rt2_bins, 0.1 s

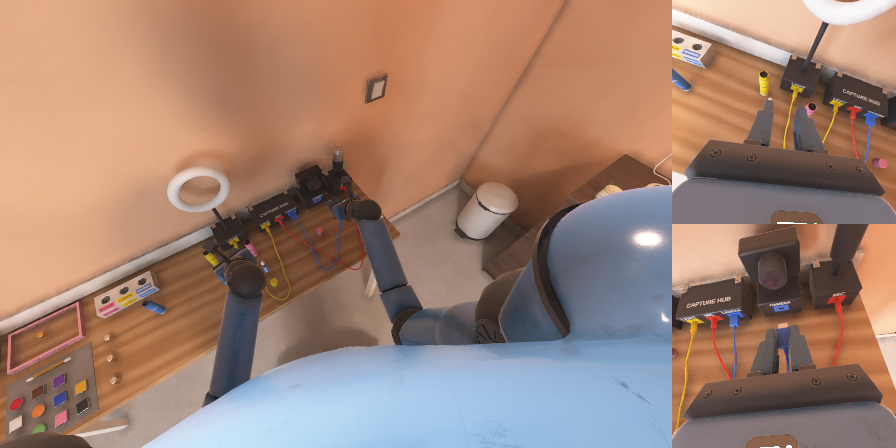R 622 -178 924, 73 22 -65, 29 -96 0, 20. L 493 178 976, 69 33 -64, 44 -90 1, 31. Base. Camera 97 -21 1656, 51 -16 -85, -30 -95 0

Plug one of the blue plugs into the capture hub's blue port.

0 136 132 118 128 128 127 255 116 142 133 127 128 135 171 128 128 128
